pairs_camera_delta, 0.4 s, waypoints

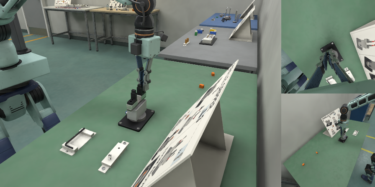R 12 -32 756, 0 88 48, 74 33 -59, 8. Base. Camera 455, 0 -88 -48

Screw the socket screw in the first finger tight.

position x=+3 y=+1 z=-2 rotation rx=-0.3 ry=+23.6 rz=+12.6 grip=-2
